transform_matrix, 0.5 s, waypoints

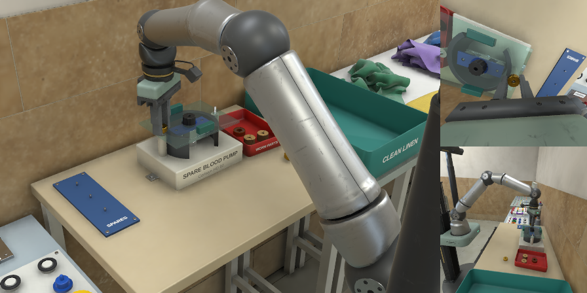R 635 -25 124, 0 0 -100, -43 90 0, 24. Camera -239 576 710, 64 -57 -52, -66 -75 1
matrix: -0.902 -0.432 0.001 0.635 -0.432 0.902 0.000 -0.025 -0.001 -0.001 -1.000 0.124; gripper: 0.024

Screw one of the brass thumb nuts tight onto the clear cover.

matrix: -0.911 -0.413 0.001 0.635 -0.413 0.911 0.000 -0.025 -0.001 0.000 -1.000 0.123; gripper: 0.034
